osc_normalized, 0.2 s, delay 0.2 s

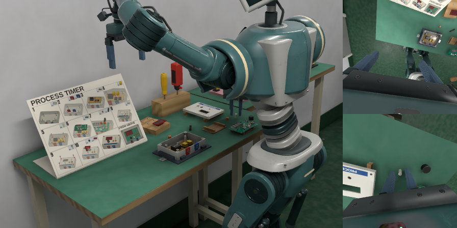R 401 -317 26, -1 1 -100, -87 -50 0, 26. L 321 345 438, 0 0 -100, 0 -100 0, 110. Base. Camera -751 1198 818, 67 -64 -38, -71 -71 -4

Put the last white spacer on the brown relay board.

[0.000, -0.002, 0.004, 0.000, 0.000, 0.000, 0.99, 0.000, 0.000, 0.000, 0.000, 0.000, 0.000, -1.00, 0.000, 0.000, 0.000]
